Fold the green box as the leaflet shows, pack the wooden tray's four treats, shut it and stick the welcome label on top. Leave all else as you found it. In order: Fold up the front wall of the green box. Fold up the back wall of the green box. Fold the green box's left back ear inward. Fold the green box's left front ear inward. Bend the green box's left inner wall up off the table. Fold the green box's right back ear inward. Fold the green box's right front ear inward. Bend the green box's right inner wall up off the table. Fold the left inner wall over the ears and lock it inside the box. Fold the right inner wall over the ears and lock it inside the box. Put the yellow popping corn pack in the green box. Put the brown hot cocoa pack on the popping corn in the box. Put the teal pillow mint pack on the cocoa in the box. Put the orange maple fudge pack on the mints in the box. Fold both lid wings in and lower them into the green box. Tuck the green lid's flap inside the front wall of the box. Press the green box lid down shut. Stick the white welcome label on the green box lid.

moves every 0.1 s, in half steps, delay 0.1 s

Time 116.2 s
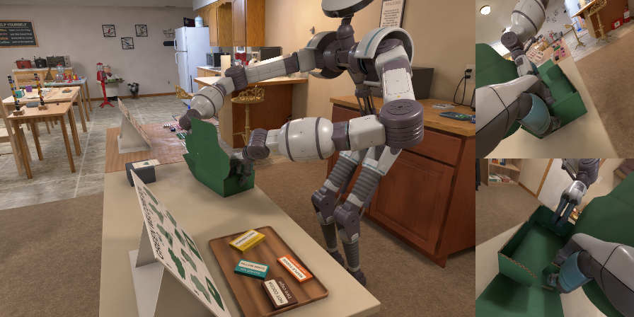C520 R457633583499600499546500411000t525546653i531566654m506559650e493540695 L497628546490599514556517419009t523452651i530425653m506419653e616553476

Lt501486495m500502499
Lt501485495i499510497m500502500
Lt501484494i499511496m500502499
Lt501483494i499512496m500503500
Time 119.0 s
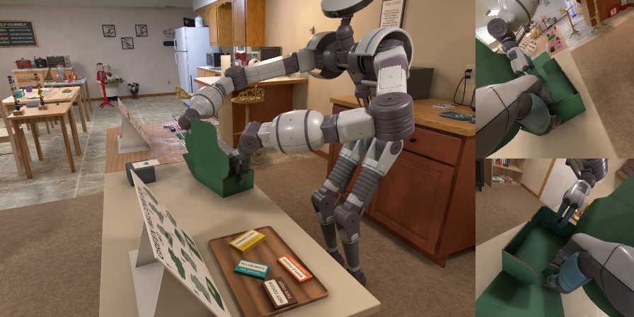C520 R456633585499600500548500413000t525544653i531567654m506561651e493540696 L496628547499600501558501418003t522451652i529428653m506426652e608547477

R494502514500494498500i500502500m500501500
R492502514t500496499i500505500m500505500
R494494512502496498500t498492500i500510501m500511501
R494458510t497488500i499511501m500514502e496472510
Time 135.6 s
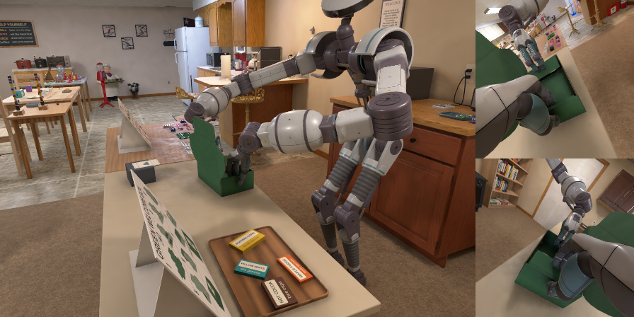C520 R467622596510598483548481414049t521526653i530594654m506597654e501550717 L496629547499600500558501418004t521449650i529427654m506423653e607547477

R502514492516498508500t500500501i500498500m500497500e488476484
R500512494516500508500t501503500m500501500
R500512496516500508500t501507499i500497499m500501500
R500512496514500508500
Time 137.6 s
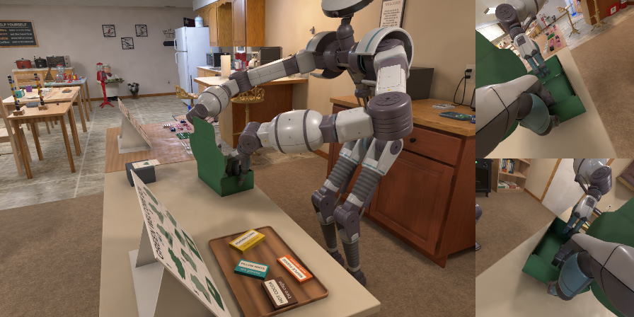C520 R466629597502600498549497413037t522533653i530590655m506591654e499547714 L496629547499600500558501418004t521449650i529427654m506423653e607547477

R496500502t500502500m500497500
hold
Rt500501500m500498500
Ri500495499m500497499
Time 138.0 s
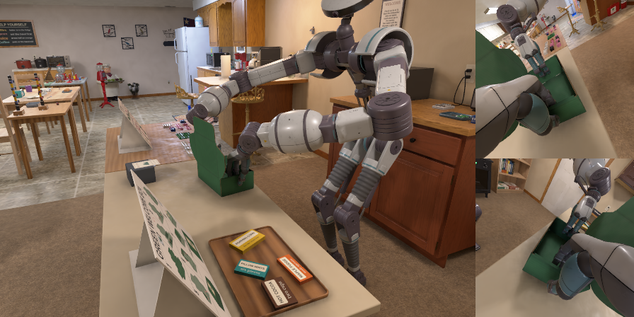C520 R466629598501600497549497413033t522535653i530588654m506589655e500547714 L496629547499600500558501418004t521449650i529427654m506423653e607547477

Rt500501499i500495499
Rt500501500
Rm500498500
hold
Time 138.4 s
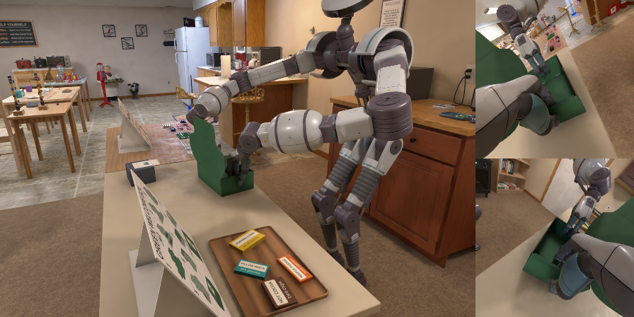C520 R466629598501600497549497413031t522536652i530587654m506588654e500547714 L496629547499600500558501418004t521449650i529427654m506423653e607547477

hold
Ri500495500
Rt500501500
Rm500498500
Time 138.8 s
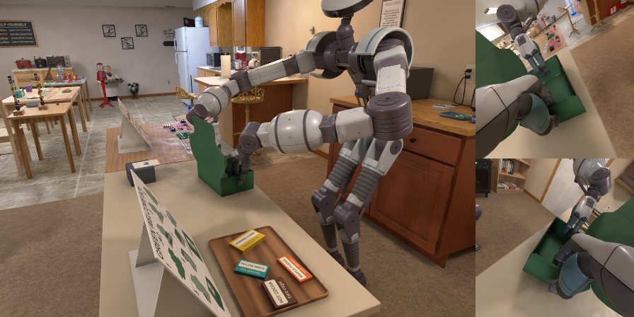C520 R466629598501600497549497413030t522537652i530587655m506588654e500547714 L496629547499600500558501418004t521449650i529427654m506423653e607547477

Rt500501500i500495499m500497500
Rt500501500
Rt500501500i500495499
Rt500501500i500495499m500498499
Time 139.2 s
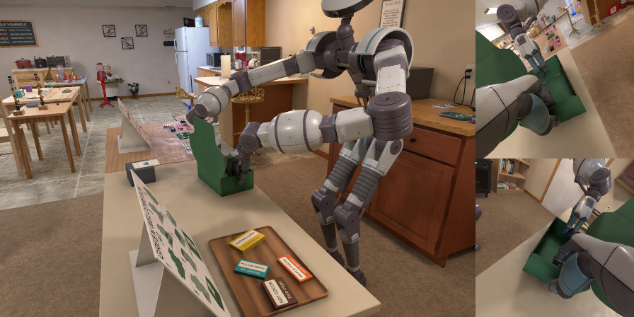C520 R466629598501600497549497413027t522538652i530585655m506586655e500547714 L496629547499600500558501418004t521449650i529427654m506423653e607547477

Rt499501500m500498499
Rt500502499i500495499m500497499
Rt500503499i500494499
Rt500503499i500494499
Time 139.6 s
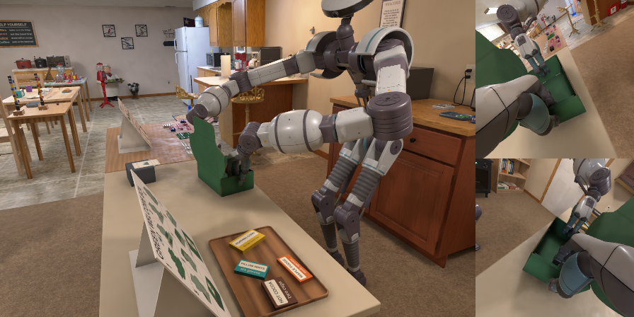C520 R466629598501600497549497413024t522540652i530584655m506585654e500547714 L496629547499600500558501418004t521449650i529427654m506423653e607547477

Rt500503500i500494499
R496500500498500498500t500504499i500493498m500497499
R496500502492500494500t500504499i499493498e504504508
R496500506486500492500t500505498i499492498m500497499
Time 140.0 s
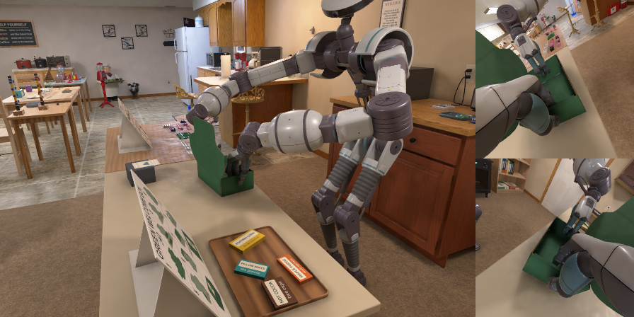C520 R466629598502600496549496413019t522542651i530582654m506583654e500548715 L496629547499600500558501418004t521449650i529427654m506423653e607547477

R496498506482500490500t500506499m500497500
R498498506484500490500t501506499i500493499
R498498504490500494500t501507498i500492498m500497499
Rt501509498i500490498m500496499
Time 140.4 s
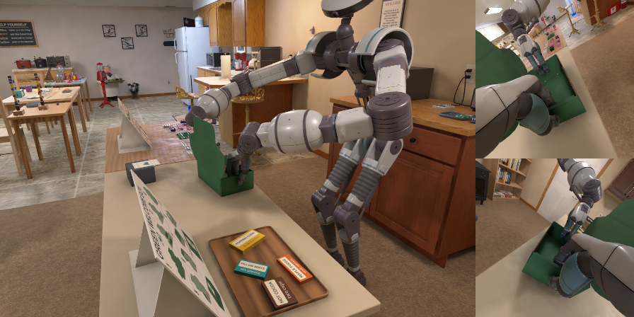C520 R466628598508599486548484414016t522544651i529580654m506582654e502551718 L496629547499600500558501418004t521449650i529427654m506423653e607547477

Rt501510497i500489497
Rt501511497i500489497m500495499
Rt501512496i500488496
Rt502513496i500487496m500495498
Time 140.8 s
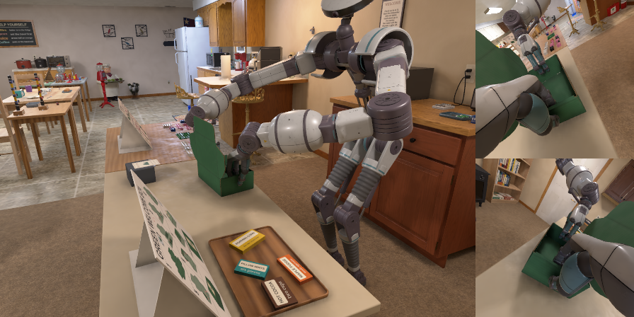C520 R466628598508599485548483414015t522544651i530579654m506580654e502551718 L496629547499600500558501418004t521449650i529427654m506423653e607547477

Rt502514495m500495498
Rt502515495i500487496m500494498
Rt502516495i500486496
R496502502494500496500t502517494
R496502504486500492500t502518494i499485496m501494498
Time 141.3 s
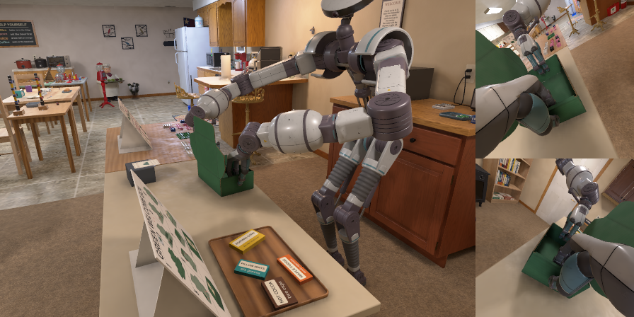C520 R466628598509598484548482414014t522545651i530579654m505580654e502552718 L496629547499600500558501418004t521449650i529427654m506423653e607547477

R496502506480500488500t502519493i499484495m501493498
R496502506478500488500t502520493i499482494m501492497
R496502502482500490500
Rt503521492i500480493m500490496
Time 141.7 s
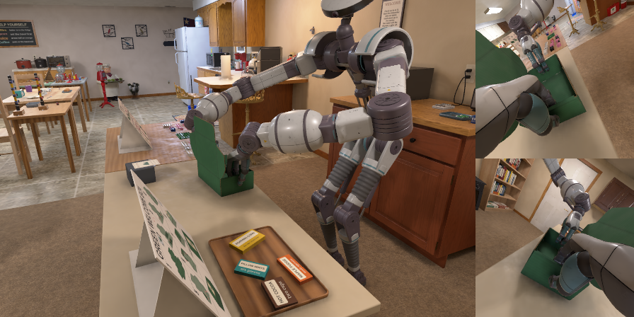C520 R466628599516594471546467418013t522546651i529579655m506580655e505558720 L496629547499600500558501418004t521449650i529427654m506423653e607547477

hold
R498500498
R500502498506500504500t503522491i499480493e492482498
R500502494516500508500e484468494
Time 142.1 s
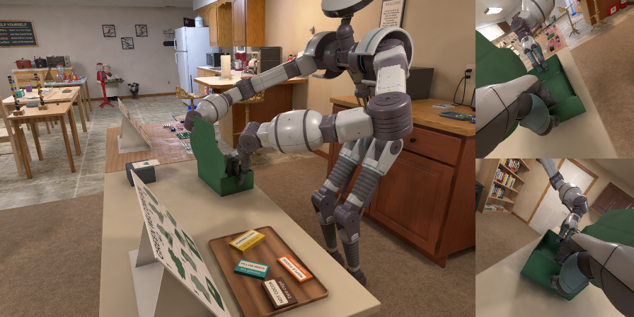C520 R466628599515595472546468417011t522546651i530577655m506578654e505557720 L496629547499600500558501418004t521449650i529427654m506423653e607547477

R502500492524500512500
R504504492526500514500
R502502492526500514500
R502504492526500514500t503525490i500483494
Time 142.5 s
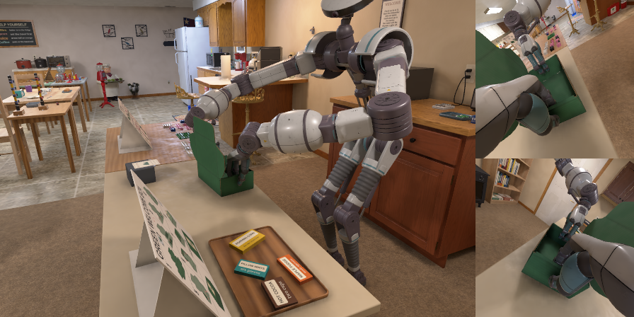C520 R466629598506599488549487414011t522545652i529576654m506577653e501550717 L496629547499600500558501418004t521449650i529427654m506423653e607547477

R500504494520500510500
R500506496510500506500
Ri500485495m500496499
R498506500
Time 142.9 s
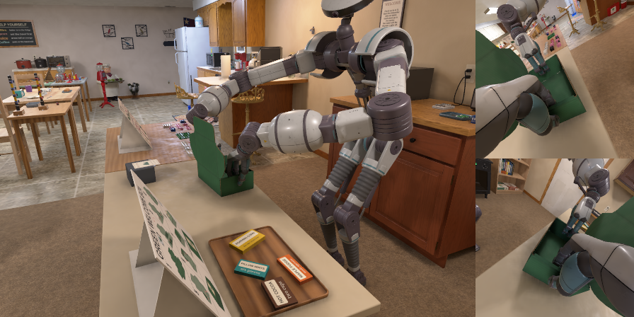C520 R466628598502600497549496413011t522544652i530575654m506576653e500547715 L496629547499600500558501418004t521449650i529427654m506423653e607547477

hold
R498506500498500498500
R496504502488500494500
R496504506480498488500
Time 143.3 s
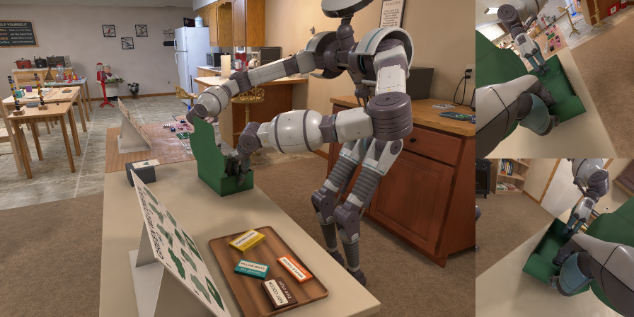C520 R466628598503600493548493413011t522544652i530575654m506576653e500548716 L496629547499600500558501418004t521449650i529427654m506423653e607547477

R494502506476498486500e516532516
R494502506474500486500
R494500506474500486500
R496500506476500486500
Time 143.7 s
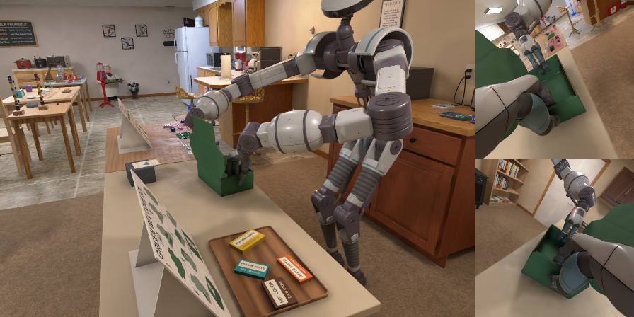C520 R466628599513596476547473416010t522546651i531576654m506577654e504555719 L496629547499600500558501418004t521449650i529427654m506423653e607547477

hold
R498502500494500496500i499482493m501493497
hold
R500502496502500500500
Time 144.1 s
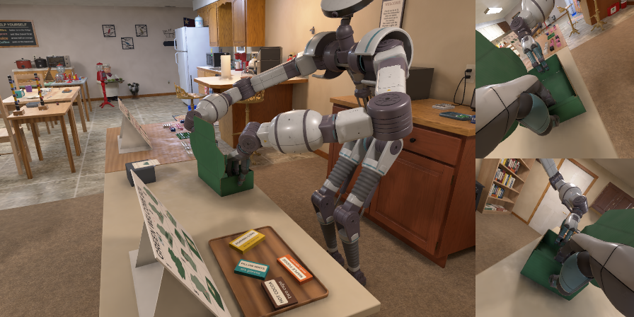C520 R465628599516594470546466418009t522547651i530576654m506577654e505558720 L496629547499600500558501418004t521449650i529427654m506423653e607547477

R502502494512500506500
R502502492520500512500e482464492
R504502490526500514500e478456488
R504502490526500514500e478458482
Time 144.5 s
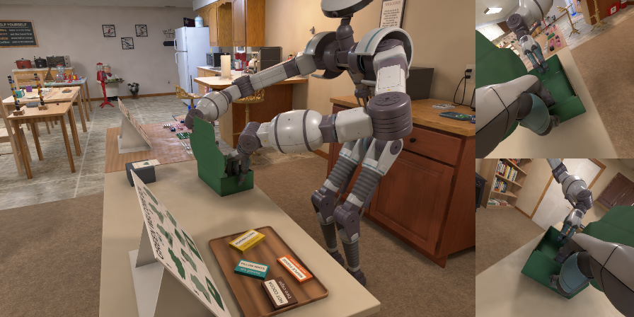C520 R466628599510598481548479415008t522547651i530575654m506576653e503552719 L496629547499600500558501418004t521449650i529427654m506423653e607547477

R504504490526500514500
R502504492524500514500i499485495m500496499
hold
hold
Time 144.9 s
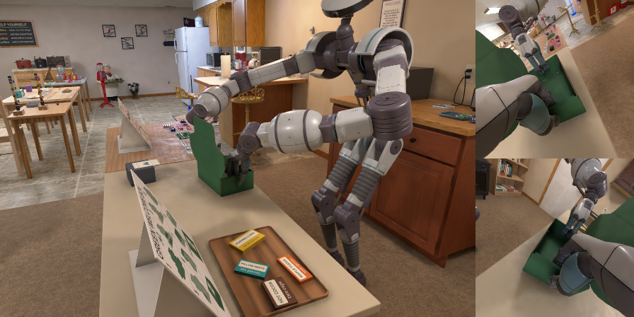C520 R466628598502600496549496413009t522545652i530574653m506575653e500546715 L496629547499600500558501418004t521449650i529427654m506423653e607547477

hold
R500508498504500500500 L502510500t504480492i500517494
R500510498506500502500 L502504500t502491497i500508498m500502499
R498512500506500504500t503526489i500487495m500497499 Lt501500500i500500499m500500499
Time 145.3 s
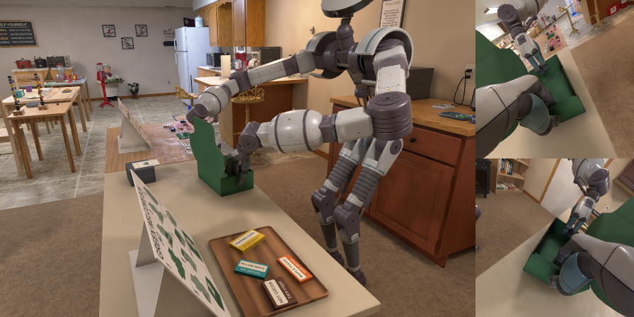C520 R466629598502600497548497413008t522545652i530574653m506575653e499546715 L496629547500600500558500418005t520450651i529426655m506423653e607547477

R498514500506500504500 L502504500t500501500i500500499m500499500
Li500499500
Lt500501500m500499500
Lt501501500i500499500m500498500
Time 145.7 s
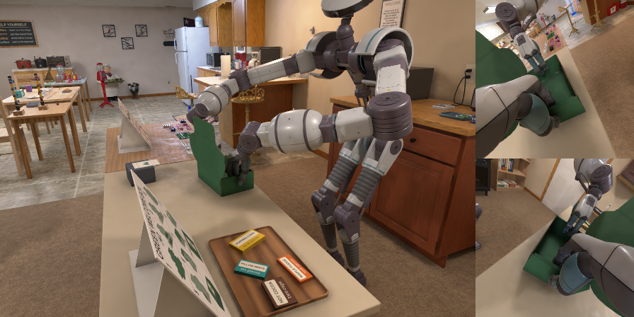C520 R466629598500600499548499412008t522545652i530574653m506575652e499545715 L497629547500600500558500418009t520452651i529424655m505421653e607547477

L498496498t501504500i500496500m500496500
L498458498t501504500
L498414498t500504500i500497500e504458486
L498386500t500507501m500499501e502446484
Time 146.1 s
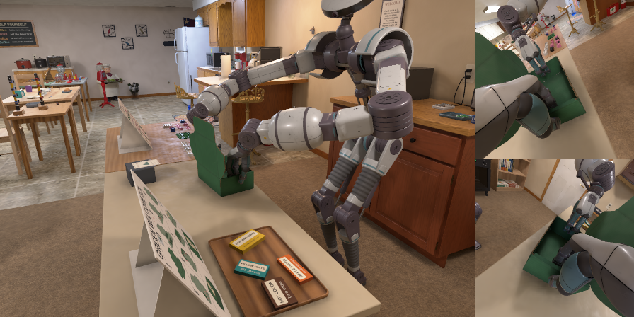C520 R466629598500600499548499412008t522545652i530574653m506575652e499545715 L497620547500600500558500418017t521456651i529420655m505417653e608544476

L498392510500502500500t500506502i501500500m500501501e502452486
L493418540502508506500t501506502e492472496
L487448572500514514500m500502500e480490506
L485476598500518520500e468508514
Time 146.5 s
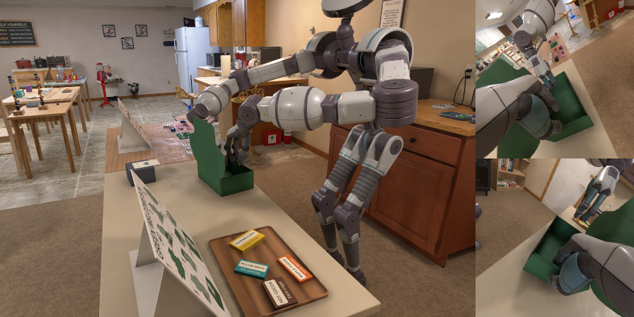C520 R466629598500600499548499412008t522545652i530574653m506575652e499545714 L496603554495600500554503416023t521463653i530420654m505418654e606537474

Rt503527488m500498500 L483494610500520522500t500501500e462518519
L482506614502522524500m500501501e458524523
L481504612502522524500
R500514502 L477510608500520520500
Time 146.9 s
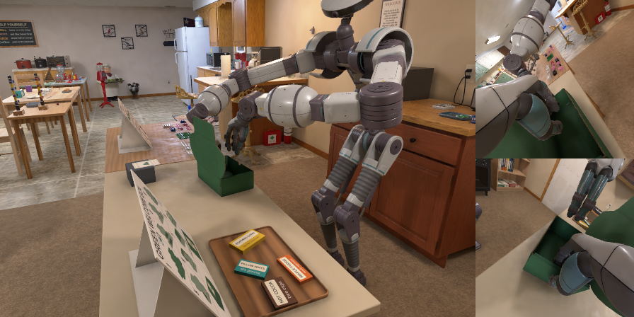C520 R466629598500600499548499412008t522546652i530574653m506576653e499545714 L492602576479598502540511409023t521464653i530420655m505420655e597541479

L467514606500516516500
L453524599502508510500e427528551
L441534589e423526557
L439546573500500502500e431530559
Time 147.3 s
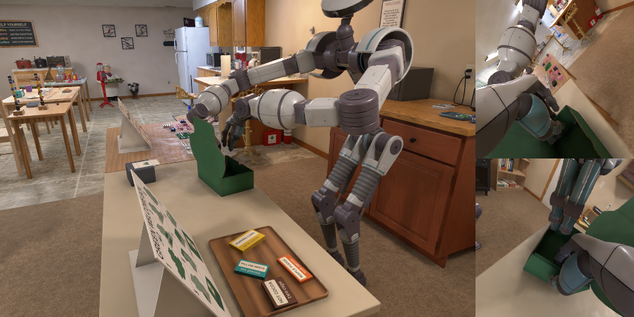C520 R466629598500600499548499412008t522546652i530574653m506576653e499545715 L484606597472596504532514406023t521464653i530420655m505420655e583546489

L449560555e447536553
L470558530e474532536
L486548508e494524516
L496536498e504518506
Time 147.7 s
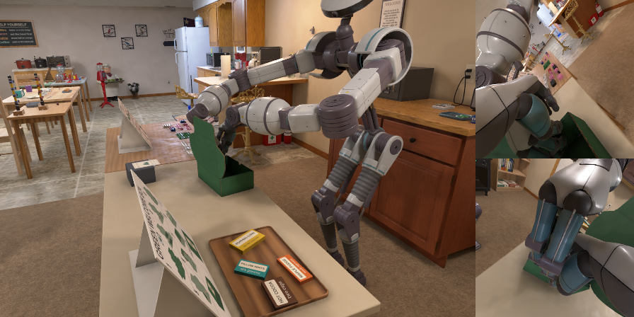C520 R466629598500600499548499412009t523546652i530574653m506576653e499545715 L477616605472596504532513406023t521464653i530420655m505420655e576552498

L498534498e504516504
L496524504
L492512508
L492504512
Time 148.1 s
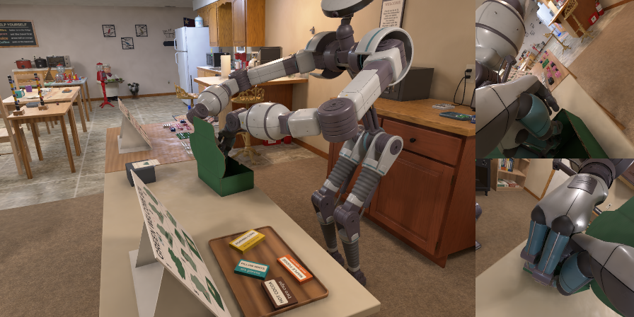C520 R466629598500600499548499412008t522546652i530574653m506576653e499545715 L476621606471596504532514406024t521464653i530420655m505420655e576555499

L492502512
L494502508
hold
Lt500495500
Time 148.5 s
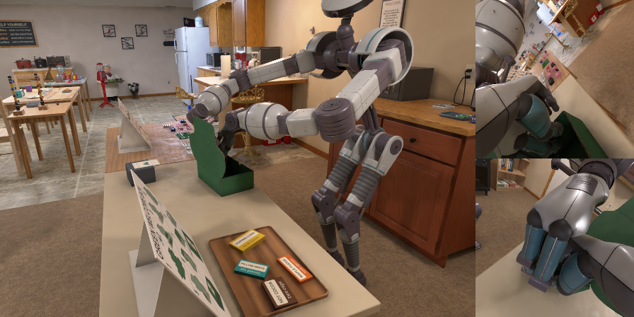C520 R466629598500600499548499412009t522546652i530574653m506576653e499545715 L476620607471596504533513406028t522468654i530420655m505420655e575555500

Lt500494500
Ri499488496
L500508496t499493499
L504518484t499492498
L506530476t499492498
L502540478
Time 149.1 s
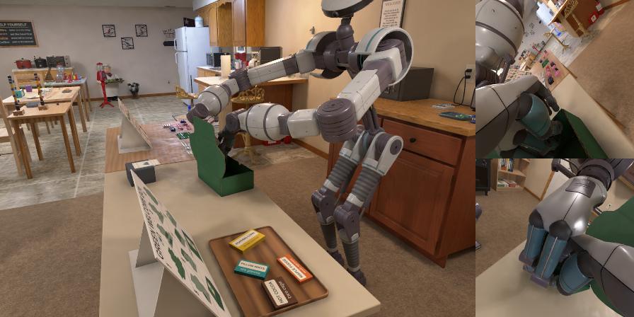C520 R466629598500600499548499412009t522546652i530574653m506576653e499545715 L476623604471596504533513406021t521461653i530420655m505420655e577556499

L500542484t501500500
L498544488t501503501
L496538492t500504501
L494524500e498506506
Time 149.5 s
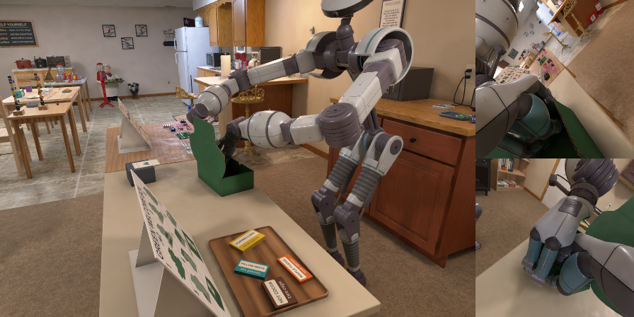C520 R466629598500600499548499412009t522546652i530574653m506576653e499545715 L476631602471596504532514406022t521462653i530420655m505420655e578560500

R498512502498500498500 L494512508t500502500e492500506
R498510504490500494500 L492502512e490498508
R498510506484500490500 L492500514e490502510
R496508506482498490500 L490496514e490500510
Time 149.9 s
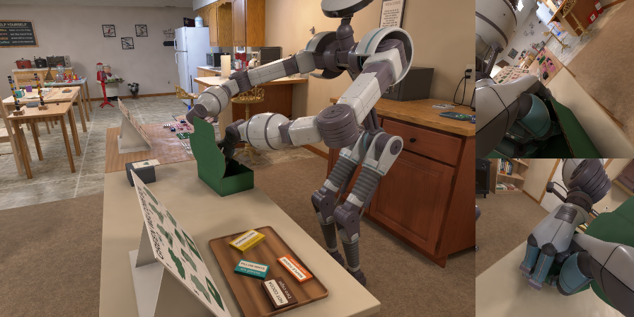C520 R466629599504600493548492413008t522547651i530575653m506576653e500548716 L475632604471596504532514406026t522466654i530420655m505420655e577560501

R496506506480498488500 L492498516e488500510
R498504504480500488500 L490498516t499496499
R500504504484500490500t504527488i500485496m500495499 L492498514t499494499
R500502502492500496500t505526489m500493498 Lt499493499
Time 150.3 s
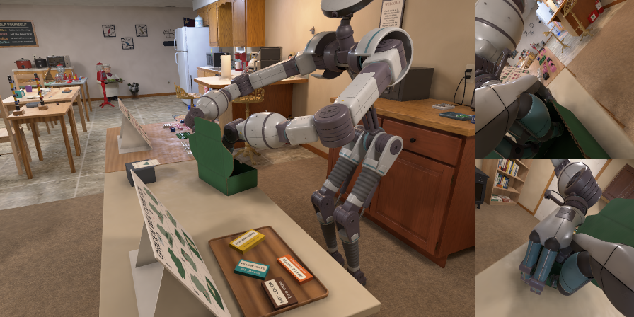C520 R465629599512597480547477415005t521550650i530573653m506577654e503554719 L474632607471596504533513406028t522468654i530420655m505420655e575560503

Lt499493499
Rm500492498 Lt499493499
Lt499493499
hold
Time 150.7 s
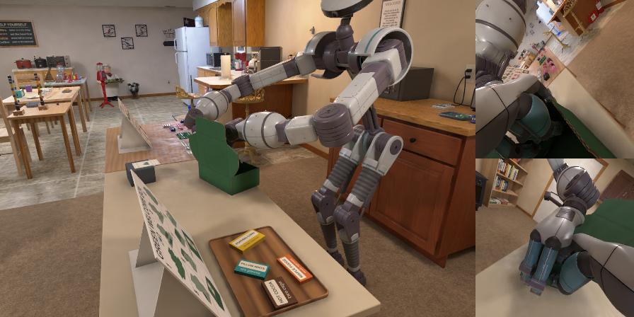C520 R465629599512597479548476415004t521550650i531572654m506577655e503554719 L474632607471596504533514406025t522466654i530420655m505420655e575560503

Lt499493498
L500498500
R504502496506500504500 L508494488
R504504494512500506500 L514486476t498493498
R504502494516500508500e486472488 L514472478
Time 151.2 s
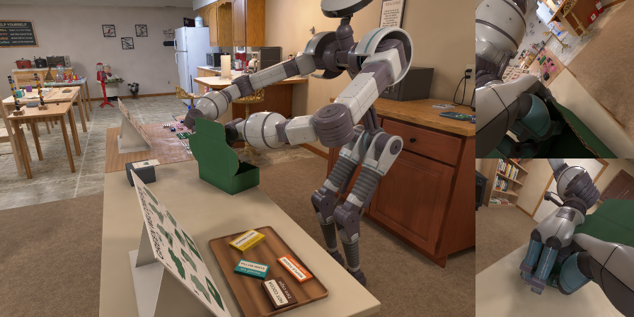C520 R465629599510598481548479415004t521550650i531572654m506577655e503553718 L474631605471596504533514406021t521462653i530420655m505420655e576559501

R504502496516500508500t506524489m500491496 L510460490t500501500
R502504496516500510500 L506454502t501505501
R500504498516502510500 L504458506
L502472504
